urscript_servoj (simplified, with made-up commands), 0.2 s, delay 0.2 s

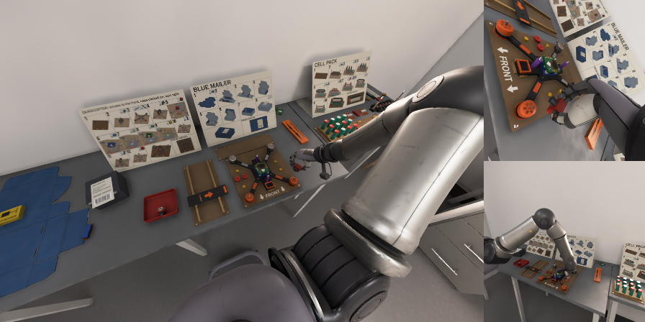R joints 152 44 -38 110 -118 30 37, 371 -386 93, 1 -1 -100, 87 49 0, 23, tips 13 22 104, 19 58 105, 5 57 105, -9 36 47. Torso joints 813. Base. Head -22 55. Camera 117 -30 665, 53 -21 -82, -38 -93 0
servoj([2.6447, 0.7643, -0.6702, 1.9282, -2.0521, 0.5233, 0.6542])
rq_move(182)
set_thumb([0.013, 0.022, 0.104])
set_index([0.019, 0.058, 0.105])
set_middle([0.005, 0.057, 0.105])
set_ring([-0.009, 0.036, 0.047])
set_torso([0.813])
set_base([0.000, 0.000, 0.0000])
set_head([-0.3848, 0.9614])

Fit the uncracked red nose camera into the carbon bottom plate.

servoj([2.3672, 0.5421, -0.3731, 1.8755, -2.4741, 0.8201, 0.4929])
rq_move(229)
set_thumb([0.013, 0.037, 0.100])
set_index([0.019, 0.052, 0.103])
set_middle([0.005, 0.049, 0.102])
set_ring([-0.009, 0.035, 0.048])
